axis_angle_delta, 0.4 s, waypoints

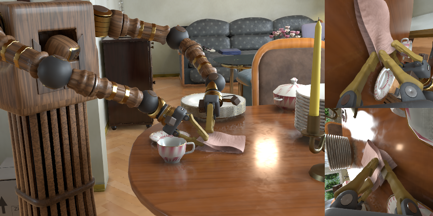R 573 203 30, 72 42 -56, -48 -28 -83, 5. L 542 277 32, 39 -69 -61, 30 -53 79, 2. Camera 1317 -727 450, -68 69 -26, 72 69 -4

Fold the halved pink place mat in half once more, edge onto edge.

right position: 0.1 -0.1 0.1; rotation: -0.07 -0.42 -0.90 0.3; gripper: 1.6
left position: -0.1 0.2 0.0; rotation: 0.79 0.58 0.20 0.3; gripper: 0.0
